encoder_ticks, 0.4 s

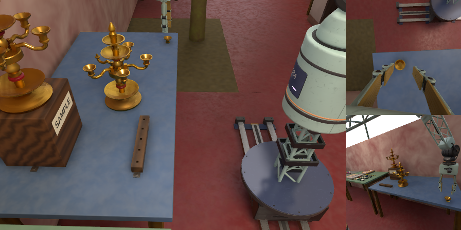R joints 43 62 80 0 40 -34, 694 -625 114, -2 2 -100, 17 98 2, 72. Torso joints 217. Base. Camera 595 912 784, 3 -74 -67, -100 -4 0
2541,2751,2956,2051,2503,1666,72,217,0,0,2048

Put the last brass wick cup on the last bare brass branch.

2548,2768,2954,2043,2471,1682,72,217,0,0,2048
